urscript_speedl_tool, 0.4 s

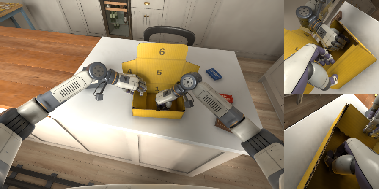R 107 599 367, 5 100 -5, -100 5 7, 0, tips 34 64 102, 21 42 63, 5 40 64, -10 38 59, -22 38 55. L -27 524 419, 28 93 22, -96 25 13, 30, tips 13 -28 122, 20 -70 124, 4 -76 124, -12 -82 122, -27 -83 109. Base. Head 0 52. Camera 593, 0 79 62, 100 0 0

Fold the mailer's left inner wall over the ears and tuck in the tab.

speedl(in_tool([0.000, 0.000, 0.000, 0.00, 0.00, 0.00]), a=5) # right
rq_move(255) # right
set_thumb([0.002, 0.002, 0.001]) # right
set_index([0.000, 0.000, 0.000]) # right
set_middle([0.000, 0.000, 0.000]) # right
set_ring([0.000, 0.000, 0.000]) # right
set_little([0.000, 0.000, 0.000]) # right
speedl(in_tool([0.010, 0.016, 0.024, -0.16, 0.00, -0.01]), a=5) # left
rq_move(154) # left
set_thumb([-0.004, 0.044, 0.009]) # left
set_index([0.002, -0.013, 0.001]) # left
set_middle([0.000, 0.008, 0.000]) # left
set_ring([0.000, 0.009, 0.000]) # left
set_little([0.000, 0.012, 0.000]) # left
set_base([0.000, 0.000, -0.002])
set_head([0.00, 0.00])
